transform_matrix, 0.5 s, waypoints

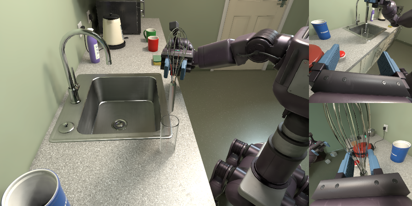R 491 -361 345, 85 52 1, 52 -85 1, 36. L 565 64 246, -7 -100 -7, -99 8 -13, 94. Camera 922 -72 630, -60 -51 -62, -66 75 2
right matrix: -0.012 0.524 0.852 0.491 0.004 -0.852 0.524 -0.361 1.000 0.010 0.008 0.345; gripper: 0.036
left matrix: -0.131 -0.989 -0.067 0.565 -0.061 0.076 -0.995 0.064 0.990 -0.126 -0.070 0.246; gripper: 0.094

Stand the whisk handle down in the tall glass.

right matrix: 0.005 0.523 0.852 0.492 0.007 -0.852 0.523 -0.360 1.000 0.004 -0.008 0.290; gripper: 0.000
